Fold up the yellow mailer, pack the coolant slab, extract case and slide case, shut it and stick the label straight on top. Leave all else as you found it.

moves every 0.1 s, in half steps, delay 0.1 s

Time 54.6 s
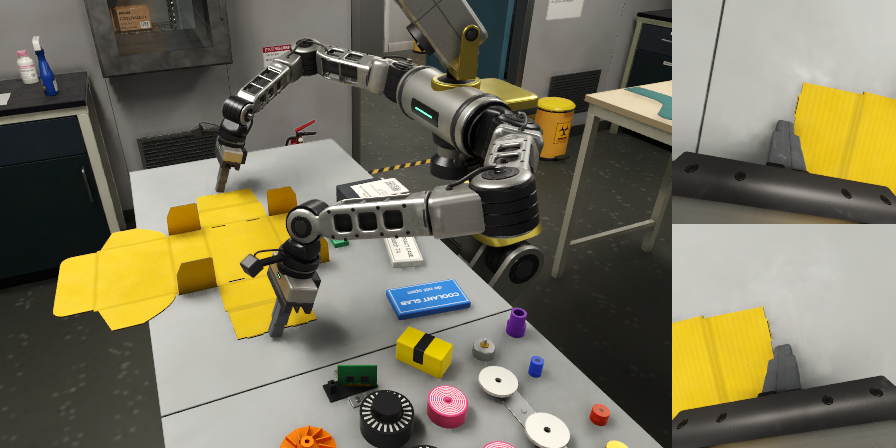C531 R422657555468594488466500594000e479587619 L472657418468594488465500594000e557588406

R504500489 L497500509
R504488489 L497488509
R503474491 L497474508
R505460487 L495460513
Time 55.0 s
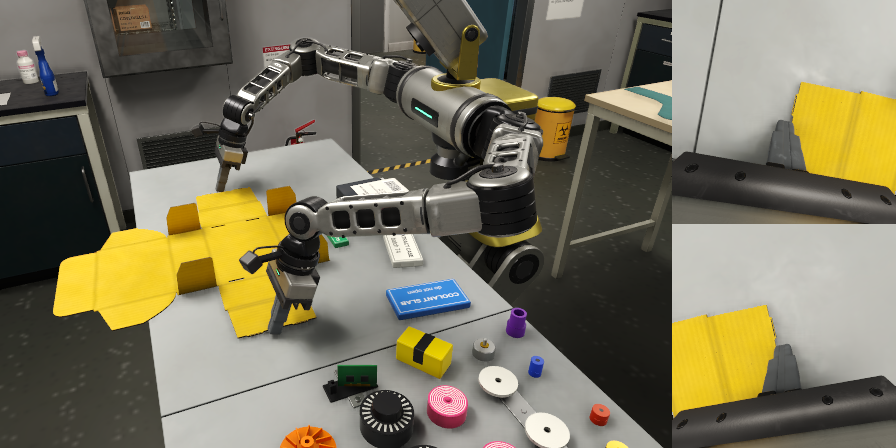C531 R422655554468594489466499594000e479587618 L472655419468594487465501594000e556587406

R507454481 L493454519
R510456474 L490456526
R511460470 L489460530
R512468468 L488468532
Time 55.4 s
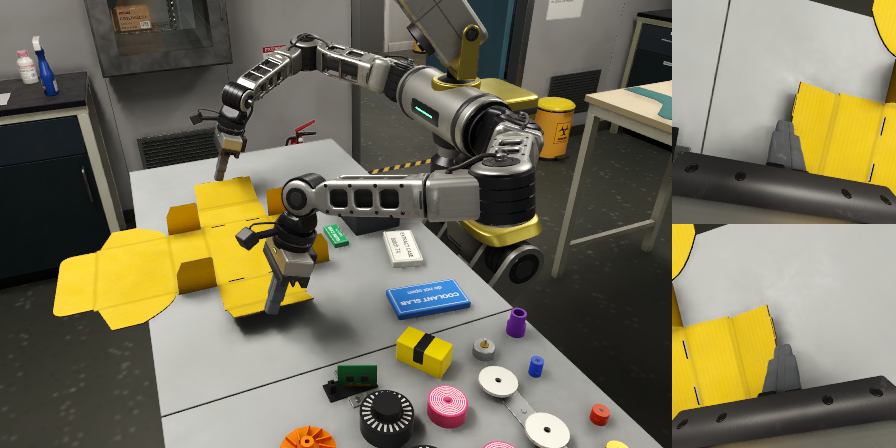C531 R423645551468594489466499594000e479583617 L470645423468594487465501594000e555584407

R512476468e495482483 L486476531
R510486474 L490486526e486488508
R506498483 L494498517e494490504
R499514504 L501512496
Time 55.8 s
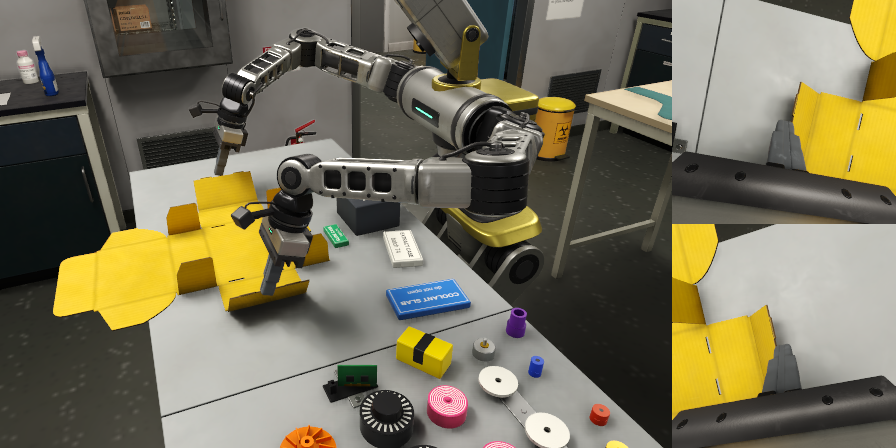C531 R425641546468594489466499594000e478580614 L469641427468594487465501594000e553581408

R492526523 L508526477
R489532530 L511534470
R490526528 L510526472
R493492519 L507490481
